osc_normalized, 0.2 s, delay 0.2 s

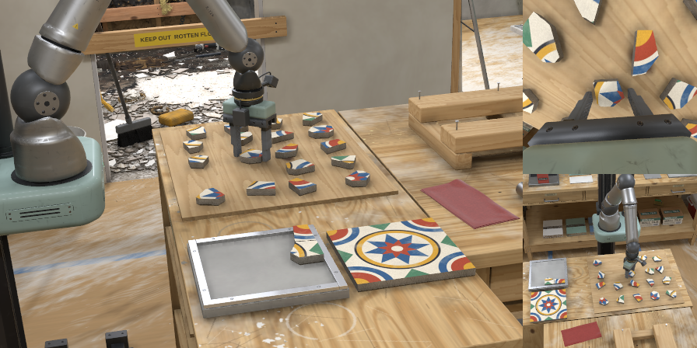R 470 69 28, 0 0 -100, 75 -66 0, 65. Base. Camera 200 -1729 723, 15 91 -38, 98 -18 -5

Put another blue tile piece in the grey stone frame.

[0.000, 0.000, 0.000, 0.000, 0.000, 0.000, 0.29, 0.000, 0.000, 0.000]
